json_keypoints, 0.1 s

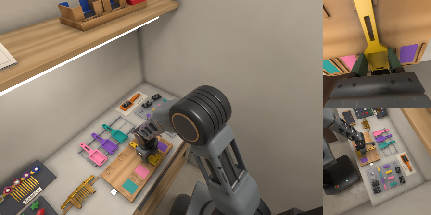R 424 -132 48, 0 -3 -100, -14 -99 3, 51. Base. Camera 210 162 759, 30 -61 -73, -89 -45 1
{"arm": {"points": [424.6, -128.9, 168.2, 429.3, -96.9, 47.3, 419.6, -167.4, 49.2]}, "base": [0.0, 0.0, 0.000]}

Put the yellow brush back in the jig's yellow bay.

{"arm": {"points": [423.8, -131.1, 165.3, 428.6, -102.0, 45.0, 420.3, -162.6, 45.6]}}
